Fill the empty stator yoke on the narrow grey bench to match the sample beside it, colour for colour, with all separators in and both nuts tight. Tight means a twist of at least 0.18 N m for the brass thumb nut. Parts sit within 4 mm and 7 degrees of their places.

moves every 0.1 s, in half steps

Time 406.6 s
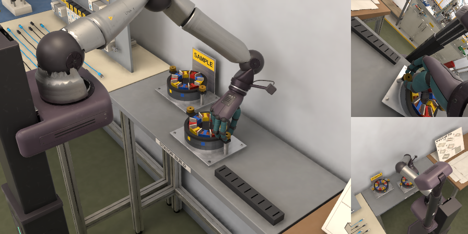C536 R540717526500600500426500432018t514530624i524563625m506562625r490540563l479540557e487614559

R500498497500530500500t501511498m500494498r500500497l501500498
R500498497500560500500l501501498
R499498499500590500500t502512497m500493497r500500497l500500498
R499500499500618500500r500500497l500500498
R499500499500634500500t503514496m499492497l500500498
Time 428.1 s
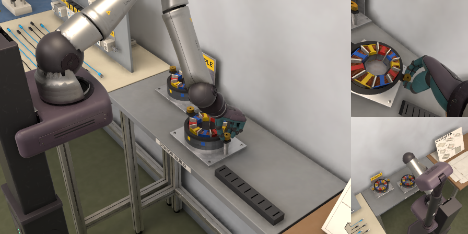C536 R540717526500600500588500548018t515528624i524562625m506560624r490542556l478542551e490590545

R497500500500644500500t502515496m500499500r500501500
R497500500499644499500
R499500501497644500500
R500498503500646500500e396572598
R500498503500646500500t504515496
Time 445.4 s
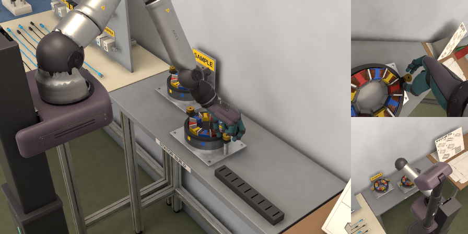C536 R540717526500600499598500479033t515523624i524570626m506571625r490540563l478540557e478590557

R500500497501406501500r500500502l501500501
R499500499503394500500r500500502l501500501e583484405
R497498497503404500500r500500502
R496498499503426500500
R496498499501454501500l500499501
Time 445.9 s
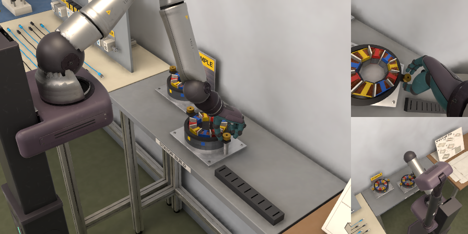C536 R540717526500600499592500539033t515523624i524570626m506571625r490540566l479540559e492587540

R497498500501476501500
hold
hold
hold
hold
Rt500505500i500493500m500495500
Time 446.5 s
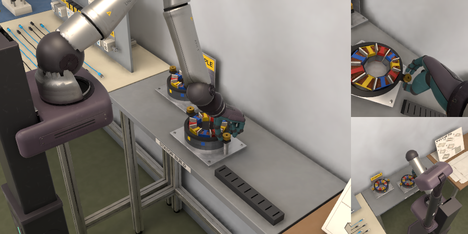C536 R540717526500600500585500553032t515523624i524570626m506570625r490540566l479539560e494586538

R499500499
Ri500493500m500495500
Rt500504500i500493499m500495500
Rt500504500i500493499m500495500
Rt500499500i500499499m500495500
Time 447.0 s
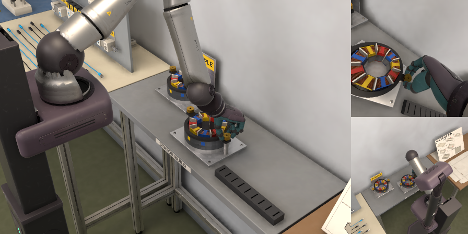C536 R540717526500600500585500553020t515528625i524561626m506563626r490540566l479539560e494586538

Rt501506499i499496499m500497499
Rt502519494i498490497m500492496r500500498l500501498
Rt503526491i498487495m500489494r500500497l501500497
Rl501501497
Ri497487495m500489495r500500497l501501497
R499498499501502499500i497487496r500500497
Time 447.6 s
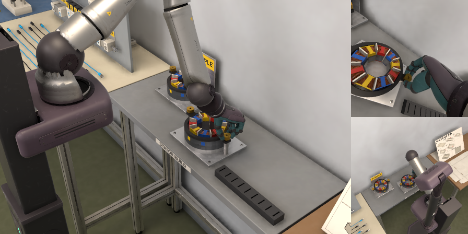C536 R540717526500600500585500553016t515530624i524560625m506561625r490540562l479540556e494587538

R499498499501512499500l500500498
R499498499500524500500r500500497l500500498
R499498499500536500500
R499498499500546500500r500501497l500501498
R500498497500550500500t506527490i497486495m499487494l500501498
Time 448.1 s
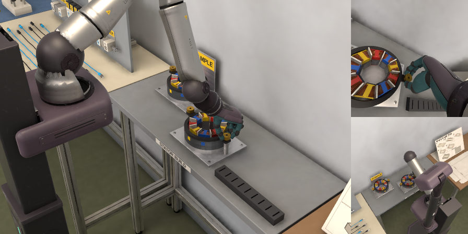C536 R539717527500600501594500533016t511530624i525559625m507562625r490541558l479541553e491586541

R500498497500552500500t508530488i496485494m499485493
R500498497500554500500t510533486i496484493m498483492r500501498l500501498
R501498496499554499500t512533486
R500498494497552500500t514533486r499501499
R500498497500548500500t515533486r499502499
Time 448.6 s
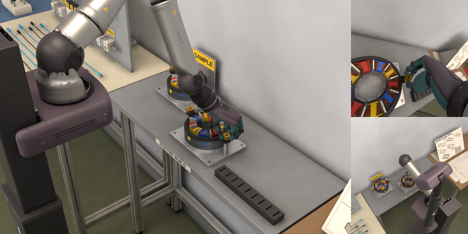C536 R540717526500600500600500495013t508532623i526559625m504559624r490542556l478542551e484587550

R499498499500544500500
R500498503500538500500t515532486i494481492m501489494r500501500
R500498503500532500500
R499498501500524500500t518531486
hold
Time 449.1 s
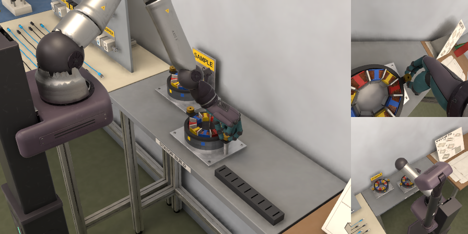C536 R540717526500600501596500471012t506532623i524560626m505559624r490543556l478542551e477590558

Rt521531486m500487494
R500498500
Rt522531486
Rt523532485
hold
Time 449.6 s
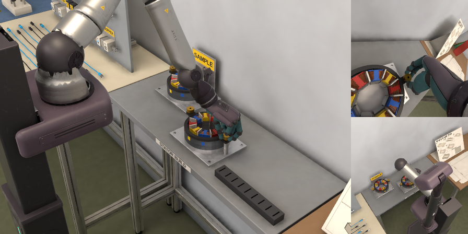C536 R540717526500600500595500470012t506532623i524560626m505559624r490543556l478542551e476590558

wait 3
Rt513517495i498489496m500494497
Rt500501500i500499500m500499500
Rt500498500i500502500m500502500
Rt501496500i499504500m500504500
Rt504490500i499511499m500511500r500499502l500499501
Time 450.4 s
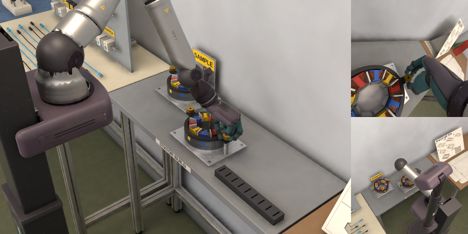C536 R540717526500600500595500469018t505529623i525563626m504562624r490543556l478542551e476590559

Rt508486501i499516499m501517500r500497503l501498505
Rt508489501i500511500m502513501r500499505l500499504
Rt505496501i500504500m501505501r500499503l501498504
Rr500500502l500499504
Rt501502500m500498500r500500502l501499504
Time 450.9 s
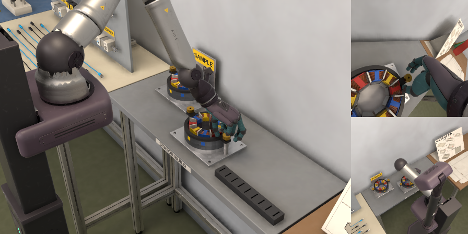C536 R540717526500600500595500469044t514517624i524576625m506576625r490541561l479539556e476590559

R499492499r500500502
R500478497r500500502
R500466497r500500502l500500501
R500460497r500500502
R498466496r500500502
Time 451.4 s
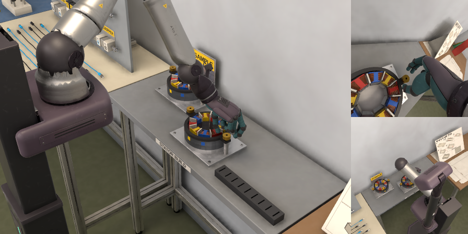C536 R540713526500600500595500469042t515518624i524576625m506575625r490541564l479539559e474586557

R500478497
Rr500499501
hold
R499498499
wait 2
Rt500497501i499504501m500496498
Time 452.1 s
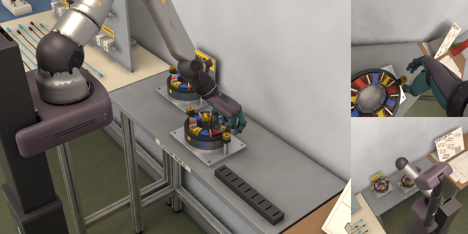C536 R540710526500600500595500469042t515518624i524576625m506575625r490540566l478539559e473584556

Rt500488502i497514502m499483488
Rt500477501i495521501m499470468
Rt501474498i495524497m500475458
Ri494516496m501487464
Rm501498485
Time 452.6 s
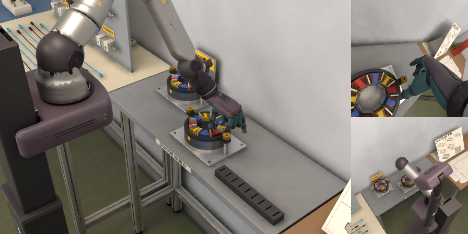C536 R540710526500600500595500469067t515491624i518603625m505544582r490540566l478539559e473584556

Rt500496499m501499494
Rm500500497
hold
hold
R498500509500508500500t500504501i500494501
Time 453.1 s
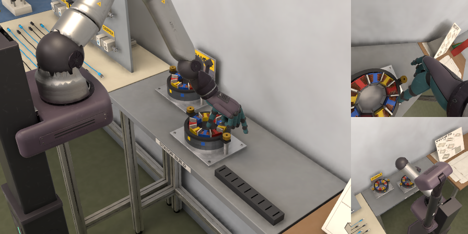C536 R540710526500600500595500469072t515487623i515605624m506543575r490540566l478539559e473584556

R496500523500518500500t500512502i500482502
R492500541500530500500t500512501i500483501
R489498554500540500500t500513500i500486500
R489498563500544500500t500510500i500488500
R488498567500546500500t500512500i500487500e411562563
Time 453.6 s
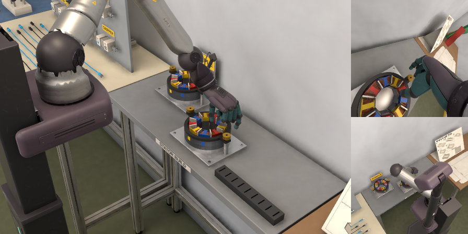C536 R538710534500600500588500452047t515503624i515585625m506543575r490540566l478539559e460591568

R488498567500548500500t500513500i500487500e425564551
R488500567500548500500t500511500i500488500
R489502563500546500500t500510500i500489500
R490508556500540500500t500509500i500489500
R492516539500528500500t500510500i500495500
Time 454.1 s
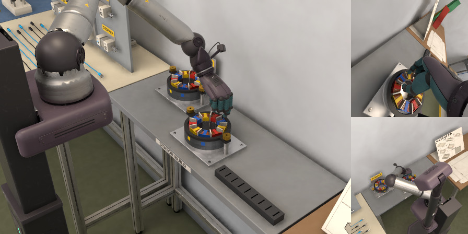C536 R536711550500600500564500423018t515521625i515565625m506543574r490540566l479539559e447604576

R495520520500516500500t500511500i500495500
R497516506t500506500i500499500
R500508500t500507498i501489497m500500499r500500499l500500499
R500502497t500504500i500498500m500501500r500500501l501500500
Rt500508498i501493498m500500499r500501500
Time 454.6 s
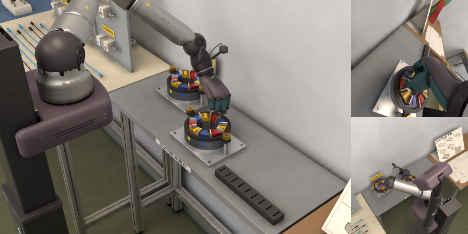C536 R536713553500600500558500419002t515533624i516556624m506544574r490540565l479539559e447608578

Rt502517494i503486494m500500497r500501498l500501498
Rt500501500i500499500m500499500r500501500l500501500
Rt500504499i500497499m500500499r500500499l500500499
Rt499495502i498506502m500500502r500500501l500499501
Ri499507502r500499501
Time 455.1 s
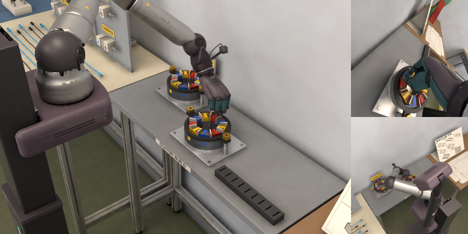C536 R536714552500600500558500419000t515539623i517552623m506543573r490541565l479539558e447608578

Rt500495502l500500501
Rr500500501
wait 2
R500506497
R500512497
R500516497
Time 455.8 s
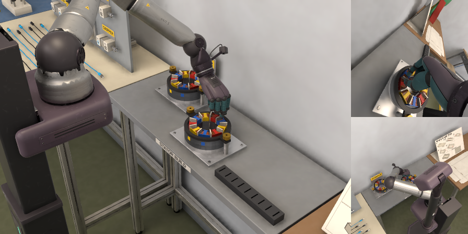C536 R536714552500600500558500419003t515534625i516559625m506544574r490540566l478539559e447609578

R500516497
hold
hold
hold
Rt500506500i500496500
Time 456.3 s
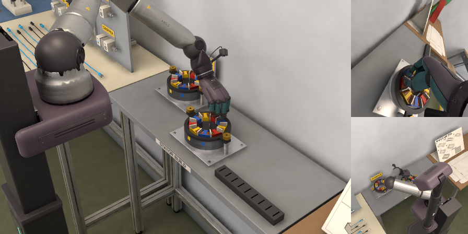C536 R536716553500600500558500419002t515534625i516559625m506544574r490540566l478539559e447610578

hold
Rt500507499i500495500
R500504494t500508499i500495500
Rt500505499
Rt501505498i501496498m500500499r500500499l500500499
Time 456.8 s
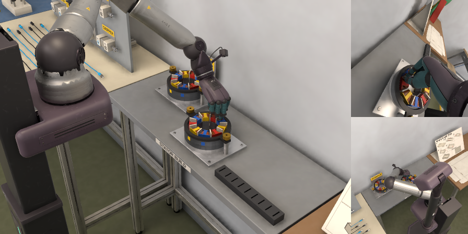C536 R536717552500600500558500419000t515540625i516555626m506543574r490540566l478539559e448610578

Rt501507497i501493496m500500497r500500497l501500497
Ri501494497
Rt500508498i501492498m500500497r500500497
R500496497m500500497r500500497l500500498
R500492497t501508498m500500497l500500498
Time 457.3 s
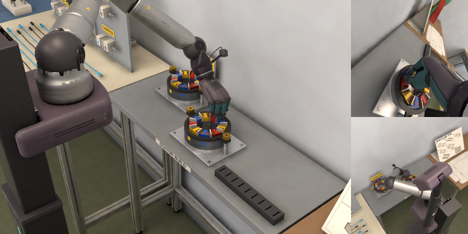C536 R536716552500600500558500419000t515541624i516554626m506544570r490540562l479539556e447610578

R500490497m500500497r500500497l500500498
R501490499m500500497r500500497l500501498
R501492499
R503496500m500500497r499501498l500501498
R503498500
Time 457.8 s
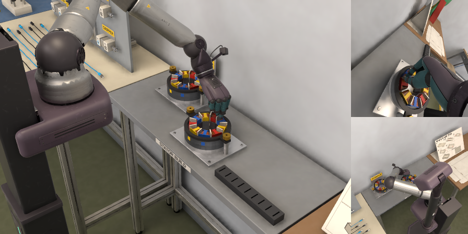C536 R536715553500600500558500419000t515541624i516554626m506544565r490541558l478540553e447609578

R503500500
R503504500m500501499r500502499l500501500
R501506499
R500506497
R500504497
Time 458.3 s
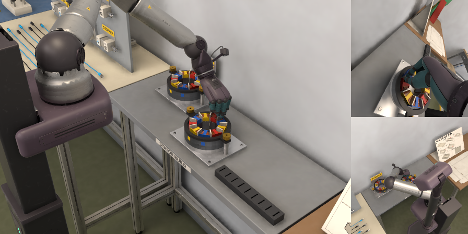C536 R536716553500600500558500419000t515541624i516554626m506545564r490543557l478541552e448610578

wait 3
Rt501506498i501494498
Rt500502499i500498499
Rt500499500i500501500
Rt500497500i500503500
Rt500495500i499505500
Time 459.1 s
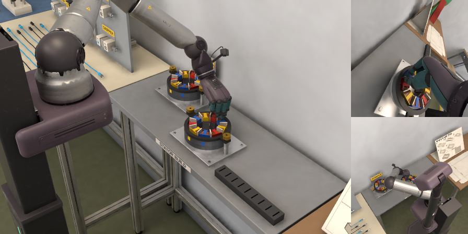C536 R536716553500600500558500419000t515539625i516555626m506545564r490543557l478541552e448610578

Rt500493500i499507500m500501503r500500502l500500502
Rt500495500i499505500m500499507r500497504l501498505
Rt500496500m500499505r500498506
Rt500497500m500500503l500500503
Rt500497500m500500502r500501503l500500502
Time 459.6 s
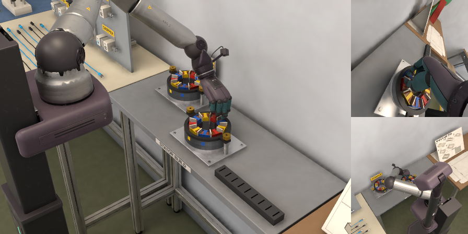C536 R536716553500600500558500419004t515534624i516560626m506544570r490540563l478540557e448610578

R500498497t500497501m500500502r500500502
R500484497m500500502r500500502l501499502
R498466496i500501500m500500502
R494442489500494500500t500501500m500500502r500500501
R486430479500488500500
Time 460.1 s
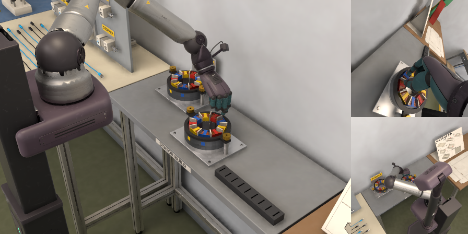C536 R536710552500600500560500420006t515532625i516561626m506544573r490540566l479539560e447606577

R468432449500470500500m500500501
R450442421500454500500
R436454397499442501500
R430458389500436500500
R429460388500434500500i500499500
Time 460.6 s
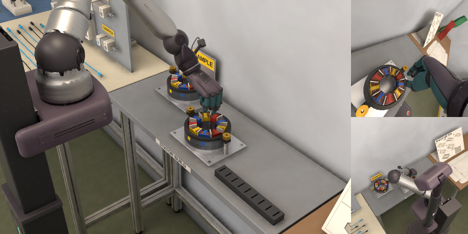C536 R525699534500600500585500447005t515532625i516561626m506544574r490540566l479539560e444584568

R428460389500434500500
R431462395500436500500
R434466403500440500500
R448472426501452499500e552442409
R462480450503468500500e535464437
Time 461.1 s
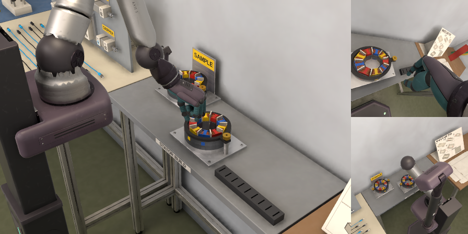C536 R511691514500600499599500487005t515532625i516560626m506544574r490540566l479539560e457562545

R479490473503482500500
hold
R497498495500498500500
R500498497
hold
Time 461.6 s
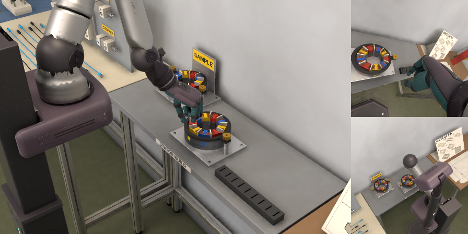C536 R509690512500600500600500492005t515532625i516560626m506544574r490540566l479539560e460560541

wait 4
Rt500489500i499512500
Rt500477500i499524500
Rt500477500i499523500
hold
hold
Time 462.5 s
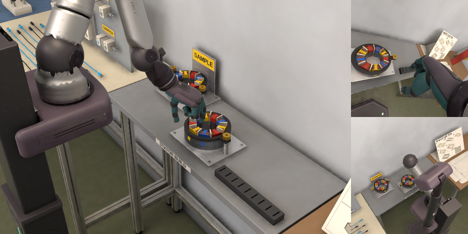C536 R510690512500600500600500492037t515511625i515583626m506544574r490540566l479539560e459560541

hold
hold
hold
hold
hold
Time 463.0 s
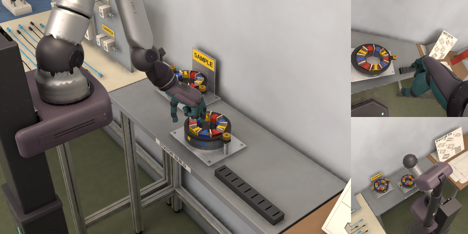C536 R510690512500600500600500492042t515507625i514585626m506544574r490540566l479539560e459560541

hold
hold
hold
hold
hold
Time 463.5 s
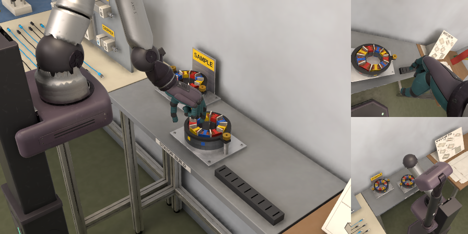C536 R510690512500600500600500492042t515507625i514585626m506544574r490540566l479539560e459560541

done
